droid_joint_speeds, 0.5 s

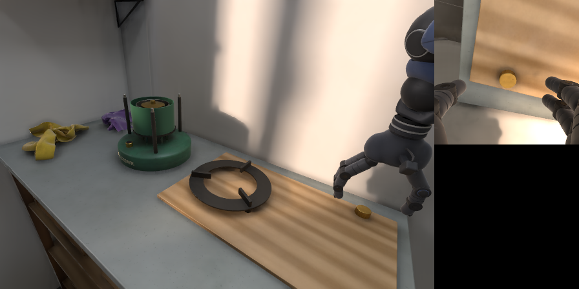R joints 125 47 -129 95 -71 18 36, 829 -422 909, 10 1 -100, -15 99 0, 121, tips 0 -74 177, 15 69 178, -15 69 178. Torso joints 530. Camera 266 -331 1239, 75 48 -45, 56 -82 6

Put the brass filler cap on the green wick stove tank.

[-0.09, 0.02, 0.01, 0.02, 0.06, -0.07, 0.01, 0.43, 0.000, 0.023, 0.000, 0.000, -0.036, 0.000, 0.000, -0.036, 0.000, 0.000]
